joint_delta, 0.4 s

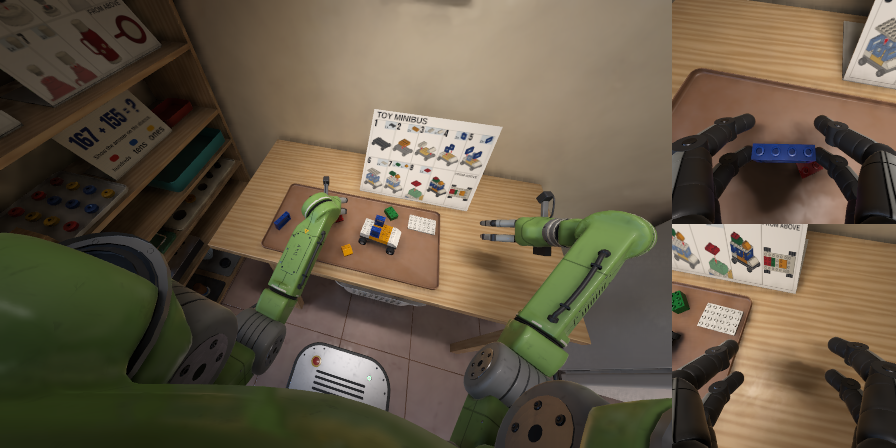R joints 28 -28 96 48 58 -108 87, 564 -342 167, 55 14 -83, 25 -97 0, 88, tips 18 -52 147, 18 51 147, -18 51 147, -18 -51 147. L joints -9 -33 70 70 7 -78 133, 599 178 72, 68 13 -73, 19 -98 0, 57, tips 18 37 147, 18 -36 147, -18 -38 147, -18 38 147. Torso joints 668. Base. Head 15 56. Camera 117 19 702, 54 15 -83, 26 -96 0

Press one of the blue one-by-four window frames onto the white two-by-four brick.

R498509495493497503500501t500500500i500500500m500500500r500500500 L500507497493500501499501t500500500i500499500m500509499r500491499 B499500500 E500500
